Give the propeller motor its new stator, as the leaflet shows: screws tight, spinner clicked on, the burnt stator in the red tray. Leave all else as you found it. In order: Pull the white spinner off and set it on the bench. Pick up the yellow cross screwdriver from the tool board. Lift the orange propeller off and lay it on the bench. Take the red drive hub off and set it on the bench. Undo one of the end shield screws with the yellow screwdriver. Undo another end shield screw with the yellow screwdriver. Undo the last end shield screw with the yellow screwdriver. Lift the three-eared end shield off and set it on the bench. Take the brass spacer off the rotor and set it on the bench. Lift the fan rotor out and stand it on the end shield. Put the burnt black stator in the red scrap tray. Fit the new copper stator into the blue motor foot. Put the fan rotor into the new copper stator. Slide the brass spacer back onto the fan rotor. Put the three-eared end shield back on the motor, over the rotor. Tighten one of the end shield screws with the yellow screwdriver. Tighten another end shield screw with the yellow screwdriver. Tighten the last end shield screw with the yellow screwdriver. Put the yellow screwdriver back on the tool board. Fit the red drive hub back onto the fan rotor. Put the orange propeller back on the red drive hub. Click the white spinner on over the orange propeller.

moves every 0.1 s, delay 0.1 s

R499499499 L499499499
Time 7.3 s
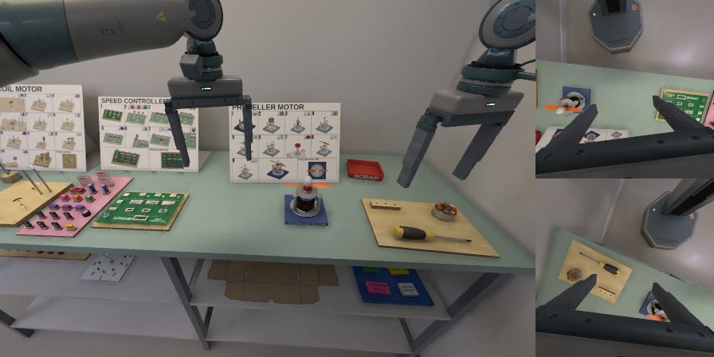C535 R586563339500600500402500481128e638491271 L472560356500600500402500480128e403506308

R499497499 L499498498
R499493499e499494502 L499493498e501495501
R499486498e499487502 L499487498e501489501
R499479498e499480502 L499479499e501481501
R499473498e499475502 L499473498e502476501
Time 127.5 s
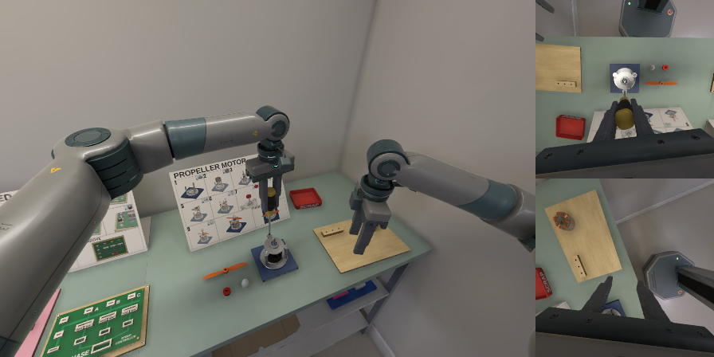C535 R563622346500600500484500401056e637575311 L502611371500600500419500442029e430544326

L500501499500423500500
L499501499500424499500
L499501499500424499500
L499501499500424499500e501493499
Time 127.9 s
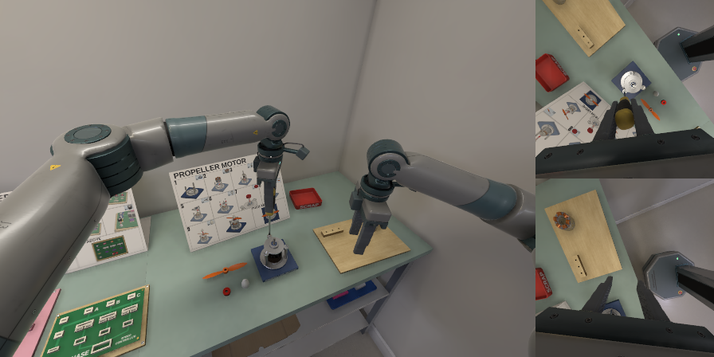C535 R563622345500600500484500401056e637575311 L502611372499600500489500401029e431542326

L499501499500424500500
L499501499500424500500
L499501499500424500500
L499501499500423500500
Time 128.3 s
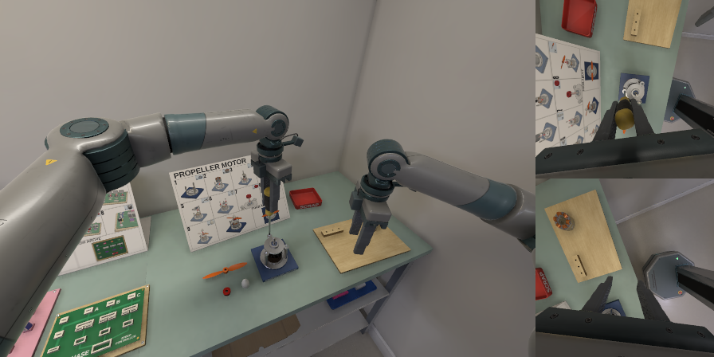C535 R563622346500600500484500401056e637575311 L502611372500600500566500425029e431539325

L498501499500423500500
L498501498500424500500
L498501498501424500500
L499501498501424500500
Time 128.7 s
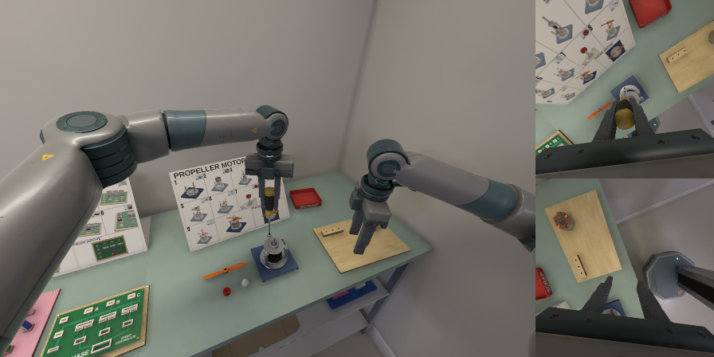C535 R563622346500600500484500401056e637575311 L502611372500600500600500498029e431536325

L499500498500426500500
L499498498500444500500
L499495499500470500500
L499494499500507500500
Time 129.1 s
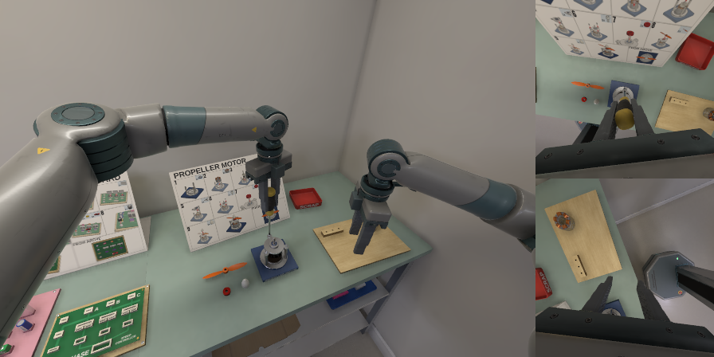C535 R563622346500600500484500401056e637575311 L502611372500600500572500569029e431533324

L499494499500539500500
L499496499500560500500
L499498499500570500500
L499499499500573500500
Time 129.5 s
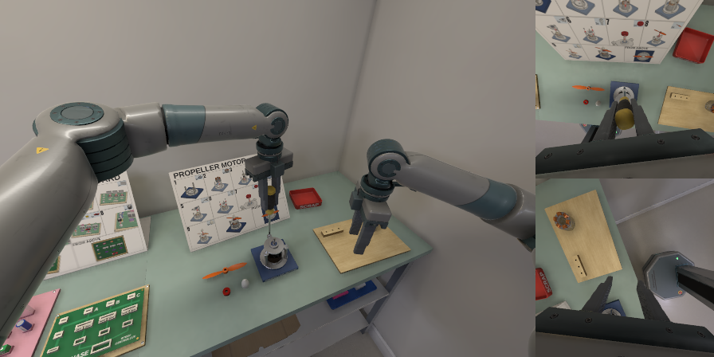C535 R563622345500600500484500401056e637575311 L502610372500600500587500549029e431534324

L500499499500574499500
L500499499501574499500
L500499498500575499500
L500499498501575500500
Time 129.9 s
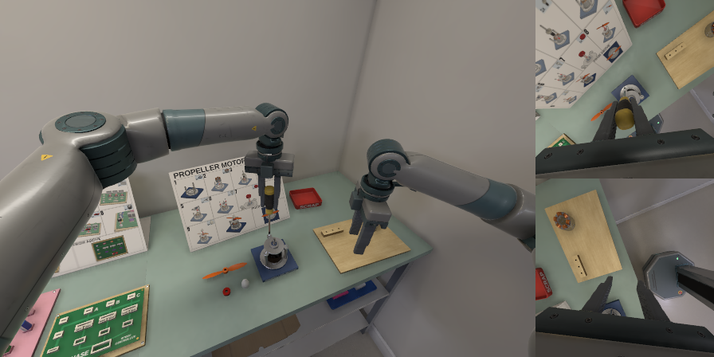C535 R563622345500600500484500401056e637575311 L502610372500600500596500471029e430537325

L500498498500575500500
L500499498500575500500
L500499498500575500500
L499499498500575500500
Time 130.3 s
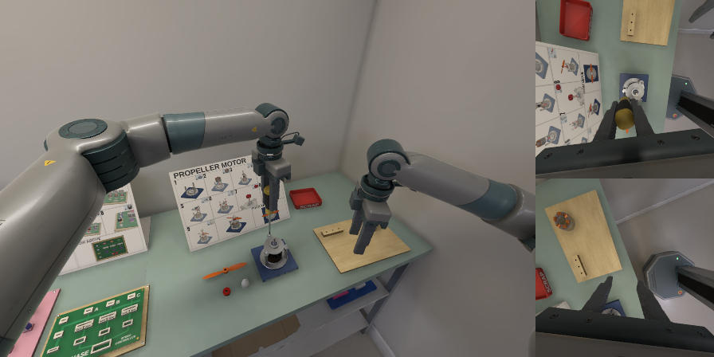C535 R563622345500600500484500401056e637575311 L502610372500600500543500410029e430540325

L499499497500575500500
L499499498500575500500
L499499498500575500500e502503500
L499499498500575500500
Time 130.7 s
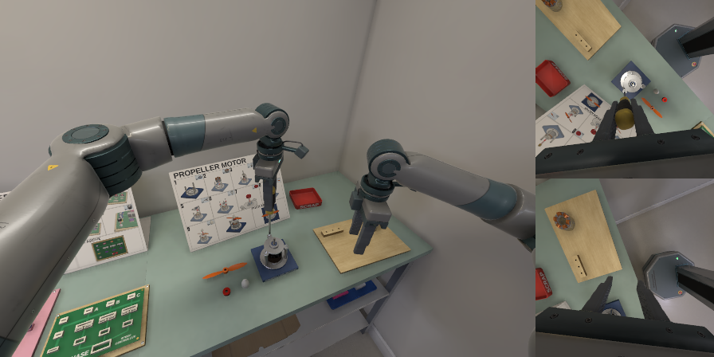C535 R563622345500600500484500401056e637575311 L502610371500600500462500407029e430542326

L499498498500575500500
L499498497500575500500
L499499498500575500500
L498499498500575500500
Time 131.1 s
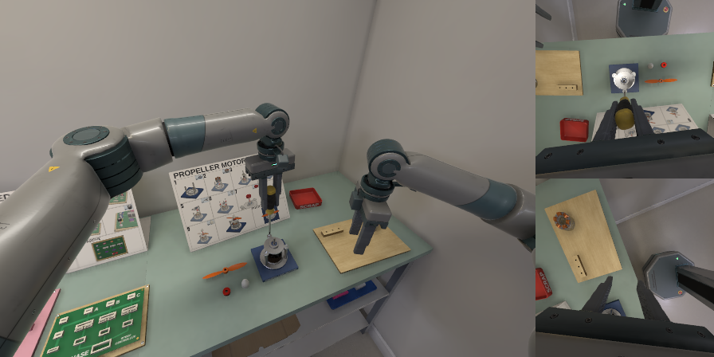C535 R563622345500600500484500401056e637575311 L502610371500600500406500466029e430543326

L498499499500575500500
L498499499500573500500
L499501498500556500500
L499504498500534500500
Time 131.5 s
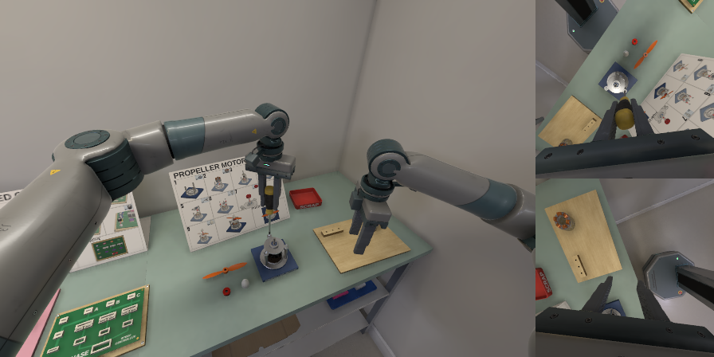C535 R563622345500600500484500401056e637575311 L502610371500600500411500546029e430545326

L499505498
hold
hold
hold
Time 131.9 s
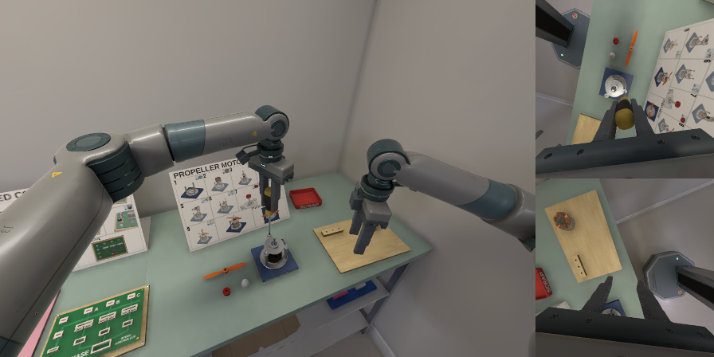C535 R563622345500600500484500401056e637575311 L502611371500600500428500570029e430546326

hold
L499501498500477500500
L500501498500453500500
L500501498500435500500
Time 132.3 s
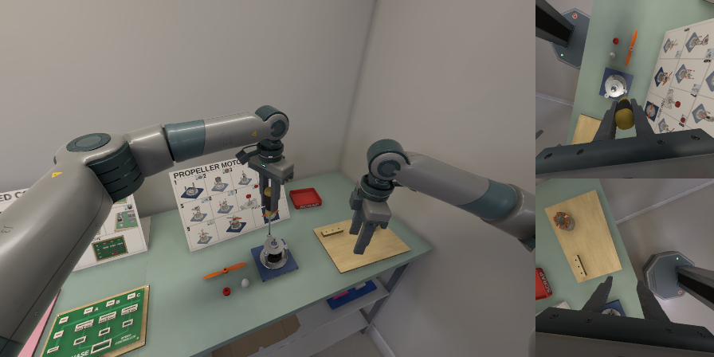C535 R563622345500600500484500401056e637575311 L502611371500600500426500567029e430546326

L500501499500428500500
L500501499500425499500
L500501499500424499500
L500501499500424499500
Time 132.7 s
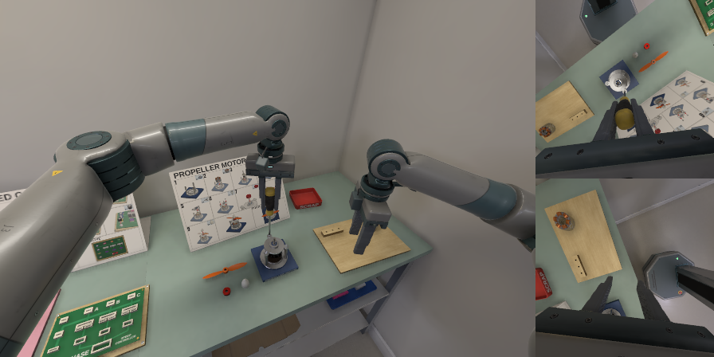C535 R563622345500600500484500401056e637575311 L502611371499600500400499500029e430545326

L500501499500424499500
L500501499500424500500
L500501499500424500500e504495500
L500501499500424500500
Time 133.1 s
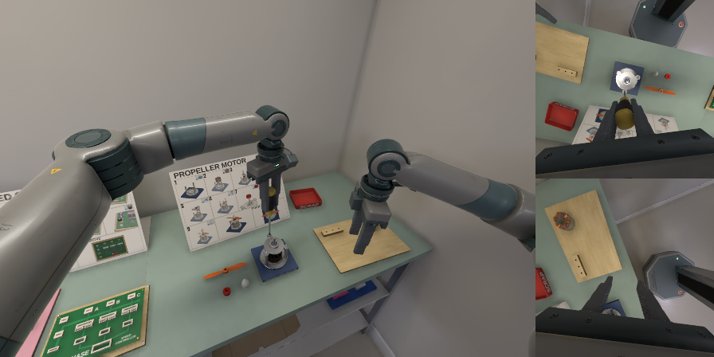C535 R563622346500600500484500401056e637575311 L502611371500600500433500426029e430544326

L499501499500423499500
L499501499500423499500
L499501499500424499500
L499501499500424500500
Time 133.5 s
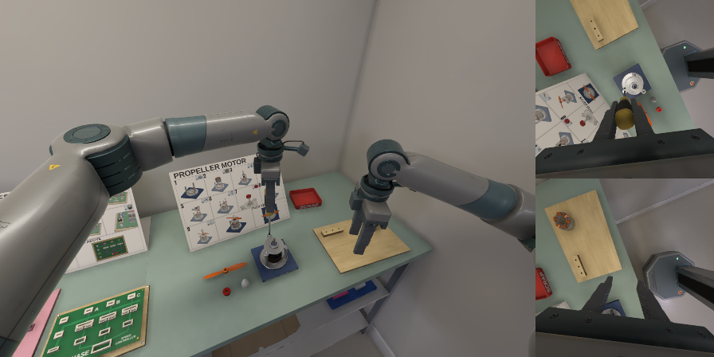C535 R563622346500600500484500401056e637576311 L502611372500600499510500400029e430542326

L499501499500424500500
L499501499500424500500
L499501499501424500500
L498501499501424500500
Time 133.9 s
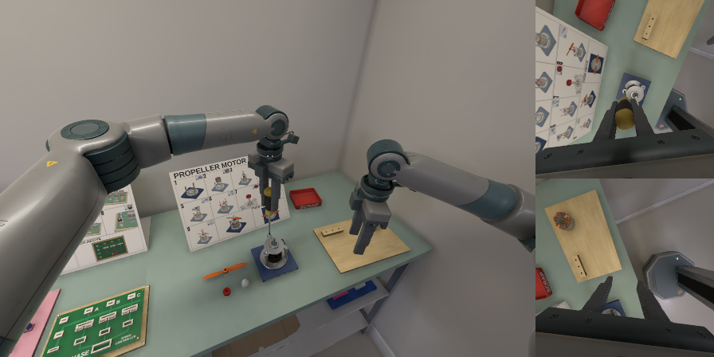C535 R563622346500600500484500401056e637576311 L502611372500600499580500440029e430540325

L498501498501424500500e502491499
L498501498500423500500
L499501498500423500500
L499500498500426500500
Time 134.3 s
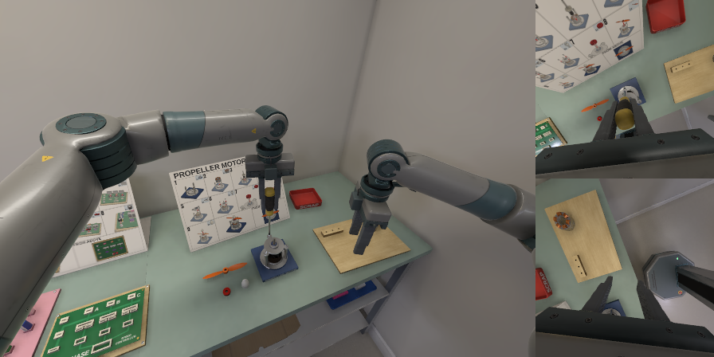C535 R563622346500600500484500401056e637576311 L502611372500600500598500519029e430537325

L499498498500445500500
L499495498500470500500
L499494499500506500500
L499494499500537500500
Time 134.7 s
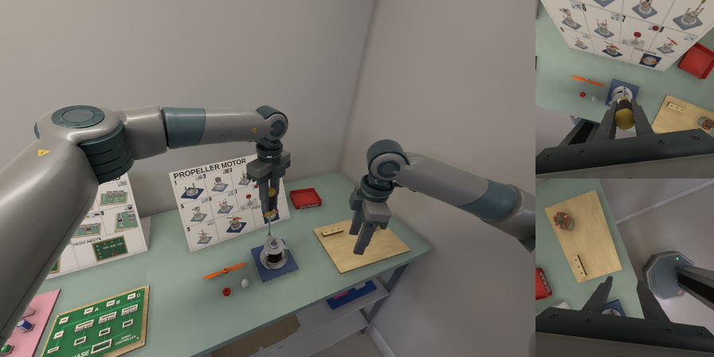C535 R563622345500600500484499401056e637576311 L502611372500600500567500574029e431534324

L499496499500558500500
L500498499500568500500
L500499499500571500500
L500499499501572500500
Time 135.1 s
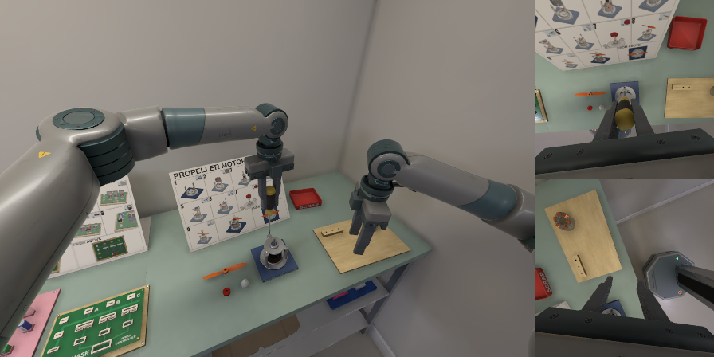C535 R563622345500600500484500401056e637576311 L502610372500600500594500533029e431536325

L500499499500572499500
L499499499500573499500
L499499498500573499500
L500499498500573500500
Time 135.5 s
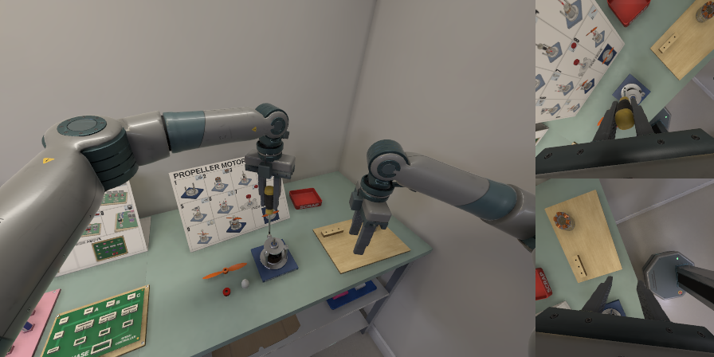C535 R563622345500600500484500401056e637575311 L502610372500600500589500455029e430539325

L500499498501573500500
L500498498501573500500
L500499497500573500500
L499499498500573500500
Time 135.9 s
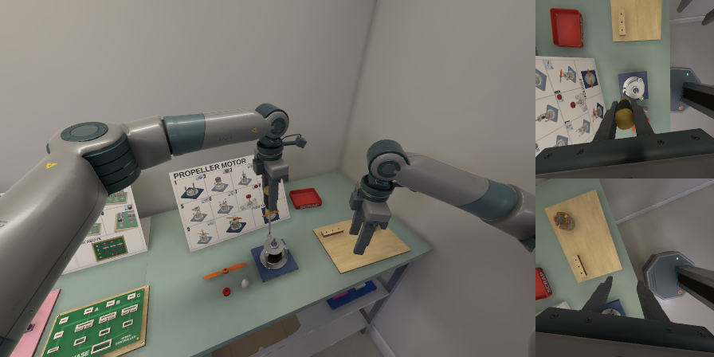C535 R563622345500600500484500401056e637575311 L502610372500600500529500404029e430541325

L499499498500573500500
L499499498500570500500
L499502498500552500500
L499504498500531500500
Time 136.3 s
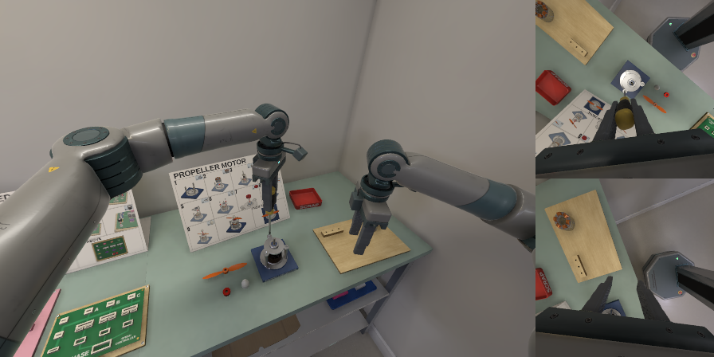C535 R563622345500600500484500401056e637576311 L502610371500600500451500413029e430543326

L499505498
hold
hold
hold
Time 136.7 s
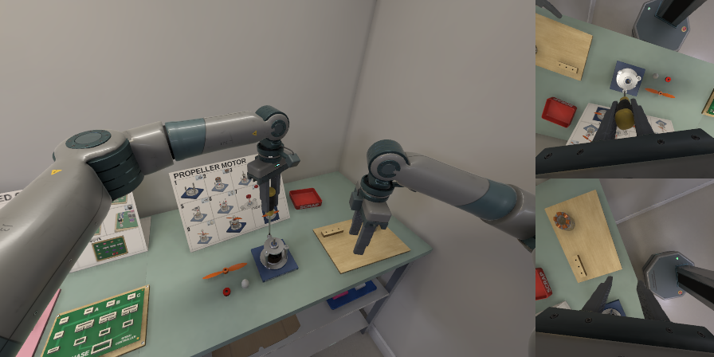C535 R563622345500600500484500401056e637576311 L502611371500600500430500429029e430545326

hold
L500501499500476499500
L500501499500452500500
L500501499500433500500e503494499
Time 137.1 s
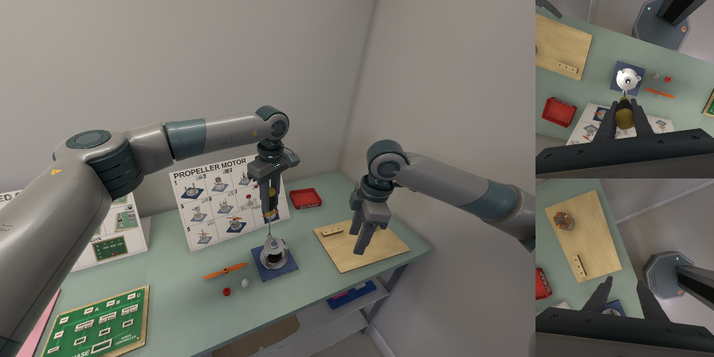C535 R563622345500600500484500401056e637576311 L502611371500600500433500426029e430545326

L500501499500426500500
L499501499500424499500
L499501499500423499500
L499501499500422499500
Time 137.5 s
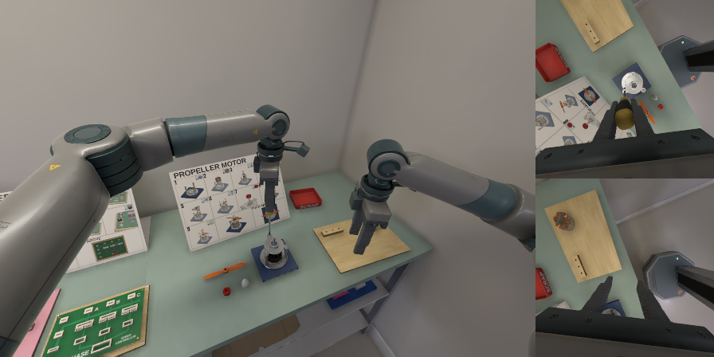C535 R563622346500600500484500401056e637575311 L502611372500600499502499400029e431542326

L499501499500422500500
L499501499500422500500
L499501499500422500500
L498501499500422500500
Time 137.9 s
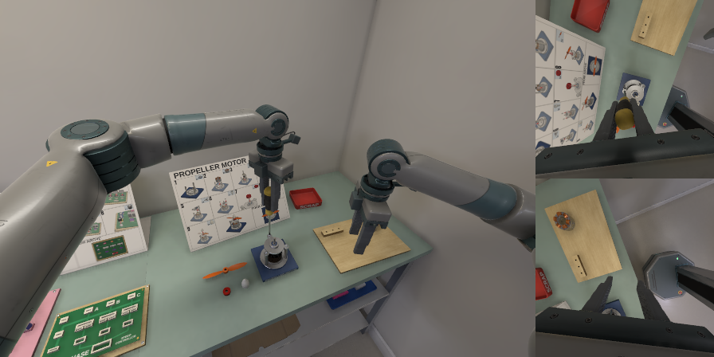C535 R563622346500600500484500401056e637575311 L502611372500600499576499435029e431540325

L498501498501422500500
L498501498501422500500
L499501498500422500500
L499501498500422500500
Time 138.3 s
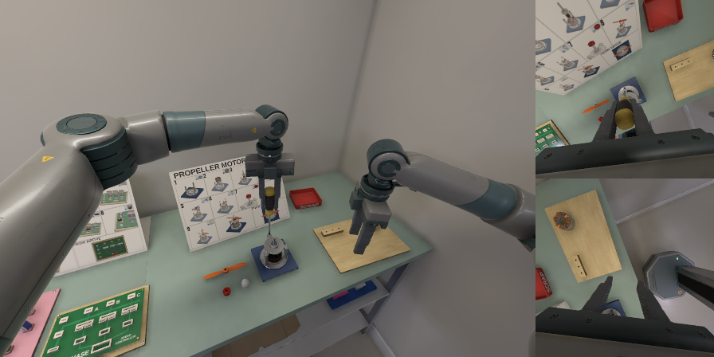C535 R563622346500600500484500401056e637575311 L502611372500600500599500515029e430537325

L499501498500422500500
L499501498500422500500
L499501498500422500500
L499500498500426500500
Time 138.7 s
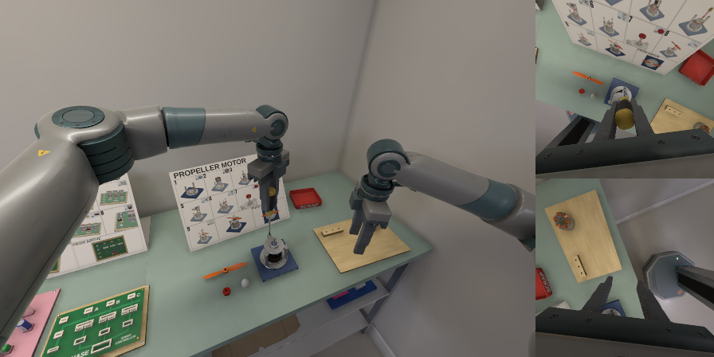C535 R563622346500600500484500401056e637575311 L502611372500600500554500584029e431534325

L499497498500438500500
L499494498500453500500
L499494498500472500500
hold
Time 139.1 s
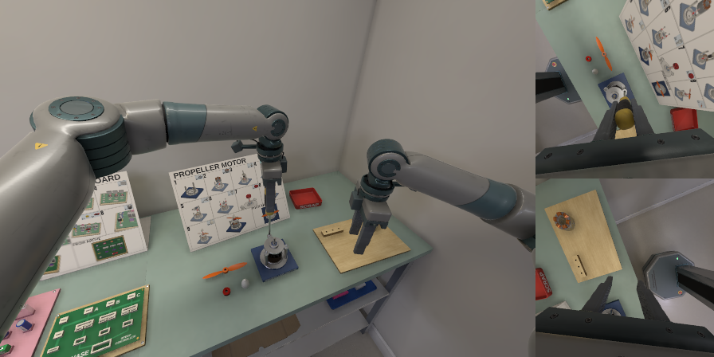C535 R563622345500600500484499401056e637575311 L502610371500600500485500599029e432531324

hold
hold
hold
R496500500500500500490e498497503 L499497499
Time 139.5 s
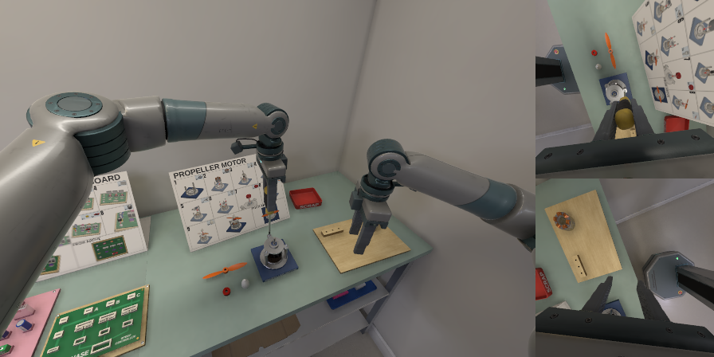C535 R563621345500600500484500401056e637575311 L502609371500600500474500596029e432530323

R479502504e487495516 L499486499500502500500
R460503509e469497532 L497475498500505500500
R444505514e458495542 L489467497500511500500
R437505516e450498545 L478466495500516500500
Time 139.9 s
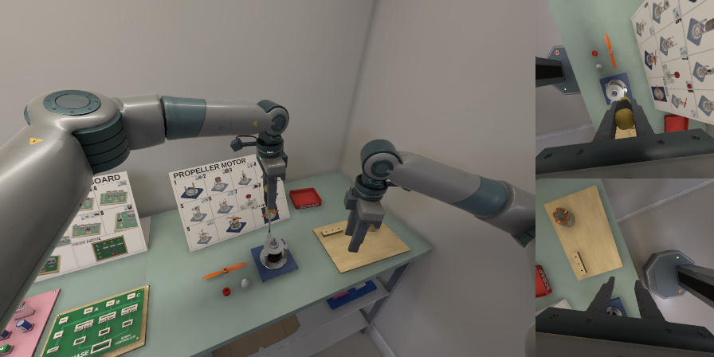C535 R558622347500600499484499401046e633574315 L502606371500600500475500597029e431528323

R435505516e448495543 L464474492500520499500
R434505516e447495540 L453482489500522500500
R435506516e443496537 L444490488500523500500
R435506516501501500500 L439495487499523500500
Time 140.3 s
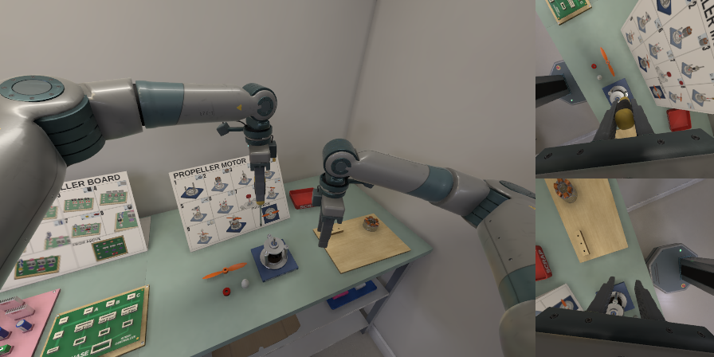C535 R538625352500600499484499401046e617573329 L493598370500600500495500600029e422524320

R435507516 L437498487499523500500
R437507516 L439499487499522500500
R448507513 L456499489500516500500
R461506509 L475499493
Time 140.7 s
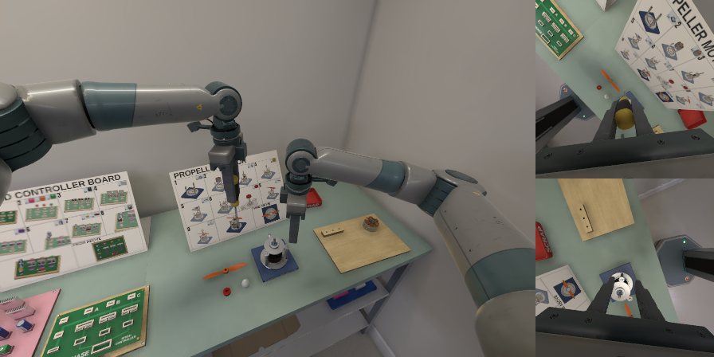C535 R518627358500600499483499401046e599574340 L474597366500600500520500598029e405524316

R474506505
R483507503
R491510502
R495511501
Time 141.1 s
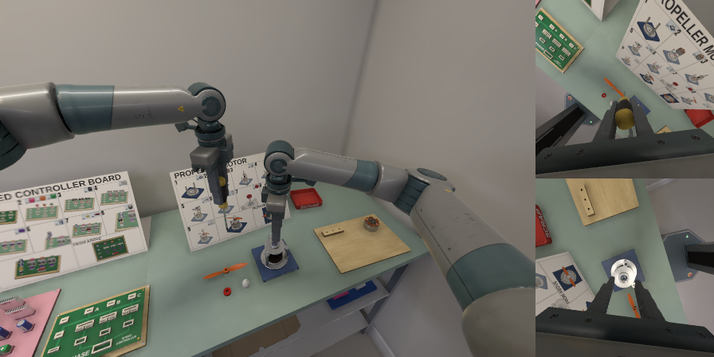C535 R508630361500600499483499401046e589575343 L468597365500600500528500596029e399525314

L499499499500500500500
R499504499
L500499498
hold
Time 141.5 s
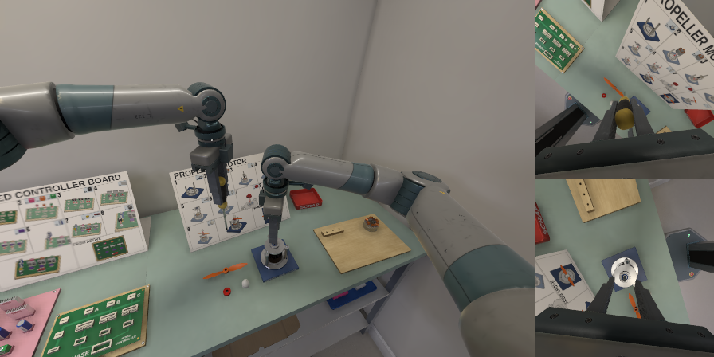C535 R506632362500600500483500401046e588577343 L468597365500600500528500596029e399525314

hold
hold
hold
R500517498
R500532498500499500500
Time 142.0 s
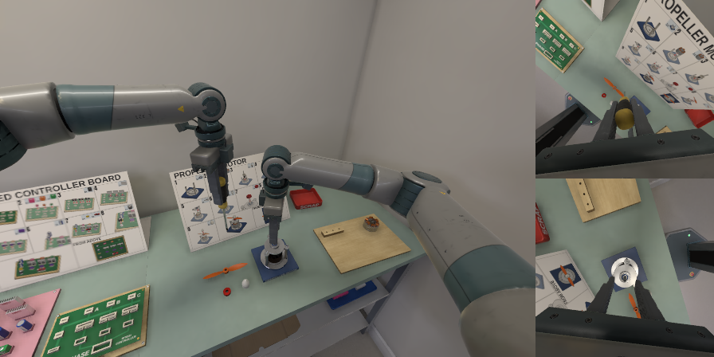C535 R506633362500600500483500401046e588577343 L468597365500600500528500596029e399525314

R500536498
R500527499
hold
R500506499
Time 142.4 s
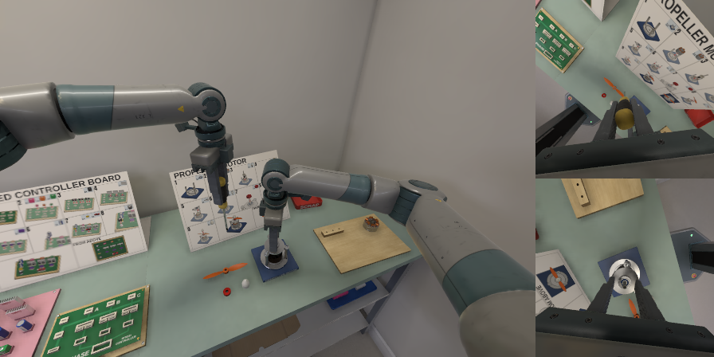C535 R506643362500600499484499401046e588582342 L468597365500600500528500596029e399525314

hold
R500500498501500500460
R500499498501500500460
R500499499500500500462
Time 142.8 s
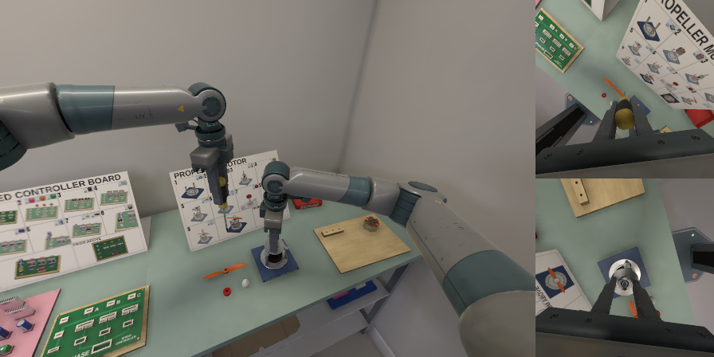C535 R506644362500600500484500401032e589583342 L468597365500600500528500596029e399525314

hold
hold
R500495499
R500492499
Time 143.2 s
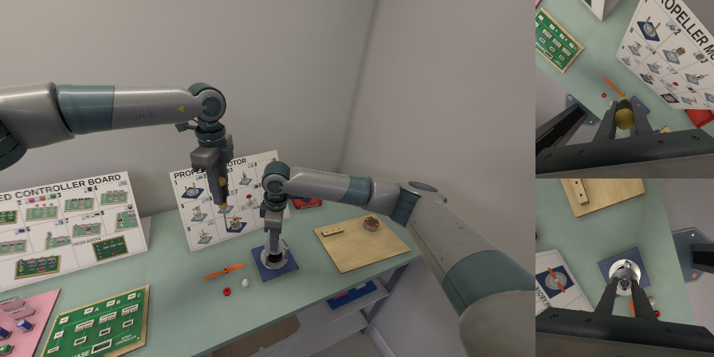C535 R506644362500600500484500401031e589583342 L468597365500600500528500596029e399525314

hold
R499494498
hold
hold
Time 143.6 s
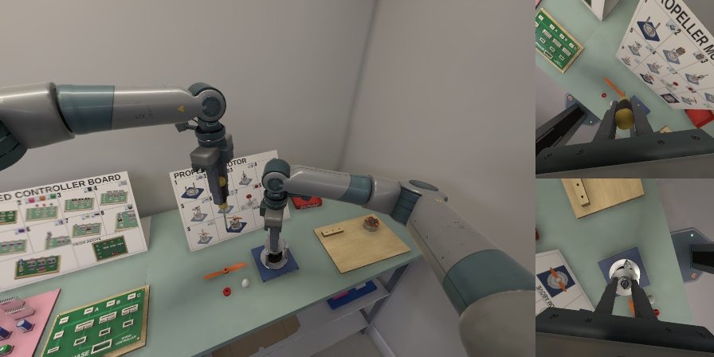C535 R506642362500600500484500401031e589583342 L468597365500600500528500596029e399525314

R500498499
hold
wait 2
R500484499
R502470498
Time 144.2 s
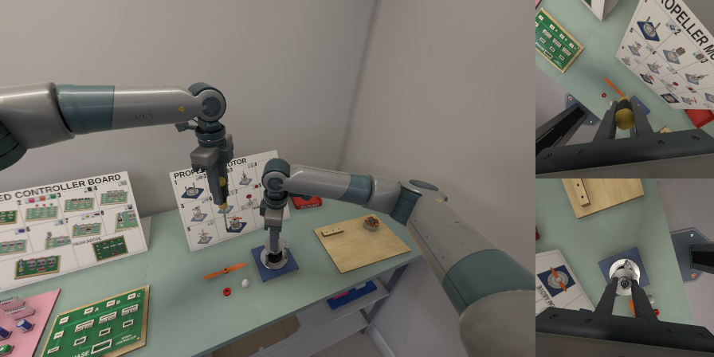C535 R506642362500600500484500401031e589582342 L468597365500600500528500596029e399525314

R512461496
R526463492e524478497
R545474487 Le503499501
R559485484
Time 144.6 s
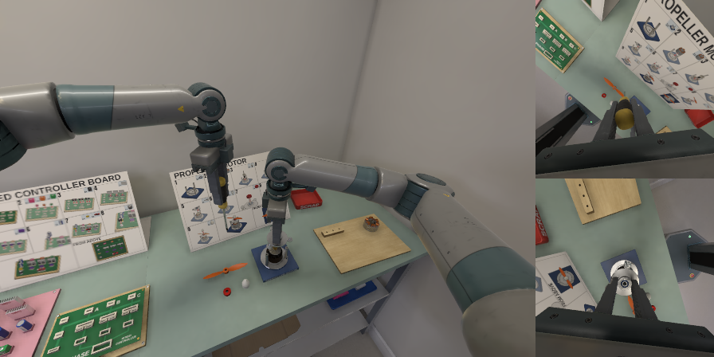C535 R510633361500600500484500401031e592577342 L468597365500600500528500596029e400525314

R568495481
R569503481
R563519483
R552535485
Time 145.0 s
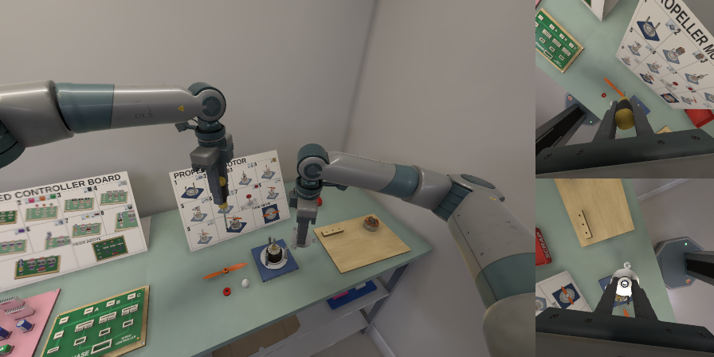C535 R529629356499600500484500401031e610574334 L468597365500600500528500596029e399524314

R535552489
R519562494
R508567497
R502565498
